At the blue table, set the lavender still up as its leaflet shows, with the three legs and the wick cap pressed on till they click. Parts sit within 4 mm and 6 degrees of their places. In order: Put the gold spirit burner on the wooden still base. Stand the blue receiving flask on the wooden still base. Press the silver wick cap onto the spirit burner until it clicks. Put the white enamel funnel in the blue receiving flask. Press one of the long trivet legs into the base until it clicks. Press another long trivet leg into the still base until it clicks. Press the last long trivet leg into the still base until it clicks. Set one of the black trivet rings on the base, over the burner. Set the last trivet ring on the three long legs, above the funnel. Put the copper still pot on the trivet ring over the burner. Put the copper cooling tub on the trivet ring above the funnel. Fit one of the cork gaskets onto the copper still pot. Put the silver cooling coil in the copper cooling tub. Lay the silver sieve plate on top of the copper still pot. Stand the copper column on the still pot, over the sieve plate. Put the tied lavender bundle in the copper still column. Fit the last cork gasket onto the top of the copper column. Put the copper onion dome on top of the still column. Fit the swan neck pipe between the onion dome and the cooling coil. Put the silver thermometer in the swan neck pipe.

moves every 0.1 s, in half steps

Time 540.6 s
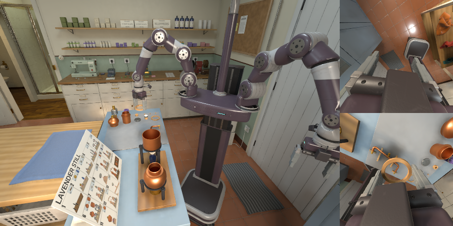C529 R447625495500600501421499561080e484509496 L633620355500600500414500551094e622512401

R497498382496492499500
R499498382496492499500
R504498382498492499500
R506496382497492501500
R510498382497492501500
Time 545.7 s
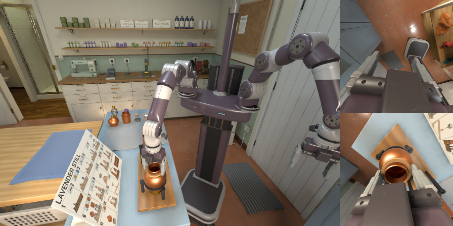C529 R482645376500600500407500537080e501544426 L634620355500600500414500551094e622512401

hold
hold
R499504502500500500513
hold
hold
hold
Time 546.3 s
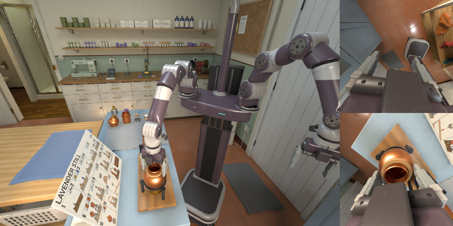C529 R482646376500600500407500537093e501545426 L634621355500600501414500551094e622512401

R501496504
hold
hold
hold
R499482502
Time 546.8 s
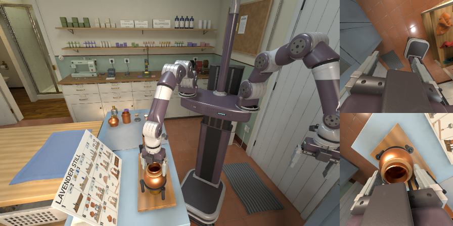C529 R482646376500600500407500537093e501545426 L634620355500600501414500551094e622512401

R497466503
R487450508498502499500
R473448519497506501500
R449460534496512501500
R426480548494516500500
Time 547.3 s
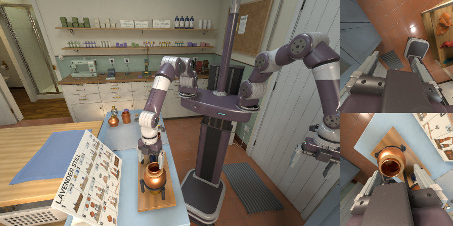C529 R476636379499600498409500541093e499536431 L634621355500600501414500551094e622512401

R410494558494520500500
R406498565493522502496
R409500570492522504500
R410500572492520504490
R411502575494520505500
